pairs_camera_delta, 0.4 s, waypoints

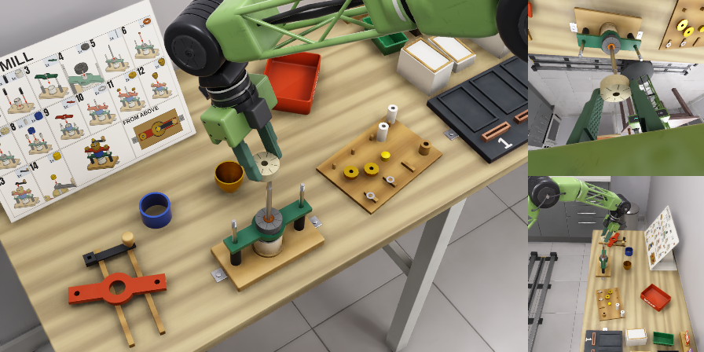R 3 -14 1093, 34 74 58, 58 -65 49, 43. Base. Camera 1099, 1 -61 -79

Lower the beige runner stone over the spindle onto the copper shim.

position x=+7 y=+44 z=+53 rotation rx=-0.1 ry=+0.0 rz=-0.6 grip=-4 | base forward=+0 left=+0 turn_left=+0.0
